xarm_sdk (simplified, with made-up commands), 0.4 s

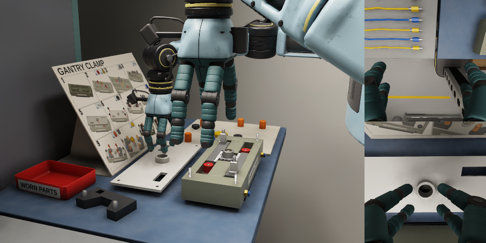R 552 -8 62, 0 0 -100, 0 -100 0, 36, tips 18 -26 131, 19 26 131, -19 26 131, -19 -26 131. L 330 366 238, 0 0 -100, 0 -100 0, 112, tips 19 66 131, 19 -66 131, -19 -66 131, -19 66 131. Base. Camera 200 834 370, 32 -91 -26, -94 -33 0
right.set_servo_cartesian([552.3, -8.2, 62.0, 180.0, 0.2, 0.0])
right.set_gripper_position(272)
right.move_thumb(18.4, -26.0, 130.9)
right.move_index(18.6, 26.0, 131.2)
right.move_middle(-18.6, 25.9, 131.0)
right.move_ring(-18.6, -25.7, 131.2)
left.set_servo_cartesian([329.5, 365.8, 237.9, 179.9, 0.1, 0.1])
left.set_gripper_position(850)
left.move_thumb(18.6, 66.1, 131.0)
left.move_index(18.6, -66.1, 131.0)
left.move_middle(-18.6, -66.1, 131.0)
left.move_ring(-18.6, 66.1, 131.0)
base.move(0.0, 0.0, 0.0)

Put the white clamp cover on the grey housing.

right.set_servo_cartesian([552.0, -8.6, 31.5, 180.0, 0.1, 0.0])
right.set_gripper_position(273)
right.move_thumb(18.4, -25.6, 131.1)
right.move_index(18.6, 26.0, 131.1)
right.move_middle(-18.6, 26.4, 131.0)
right.move_ring(-18.6, -25.5, 131.1)
left.set_servo_cartesian([329.4, 366.0, 237.9, 180.0, 0.0, 0.0])
